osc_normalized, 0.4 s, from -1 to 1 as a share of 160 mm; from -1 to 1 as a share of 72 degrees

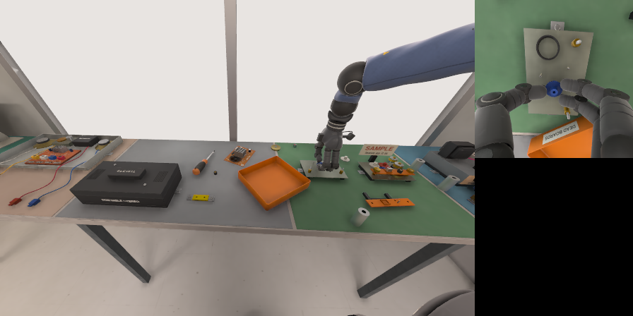R 617 -466 40, 0 -1 -100, -98 22 0, 20, tips 0 -23 158, 15 20 160, -15 19 160. Base. Head -9 37. Camera 140 -20 488, 79 -12 -60, -16 -99 0

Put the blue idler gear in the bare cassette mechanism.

[-0.001, 0.001, -0.078, 0.000, 0.000, 0.000, 0.94, 0.000, 0.000, 0.000, 0.000, 0.000, 0.000, 0.000, 0.000, 0.000, 0.000, 0.000, 0.000, 0.000, 0.000]
